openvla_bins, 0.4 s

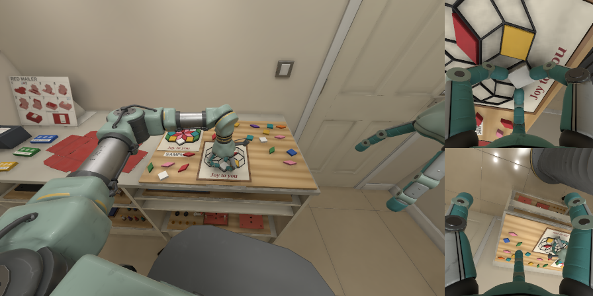R 337 50 278, 0 73 68, -96 -19 20, 142, tips 0 -82 147, 71 41 147, -71 41 147. L 6 77 651, 0 74 68, 67 50 -54, 36, tips 0 26 133, 23 -13 132, -23 -13 133. Base. Camera 524, 0 -73 -68

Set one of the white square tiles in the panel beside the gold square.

128 128 128 128 128 128 255 128 128 128 128 128 128 128 128 128 128 128 127 128 128 128 63 128 129 129 131 128 129 125 127 130 128 128 128
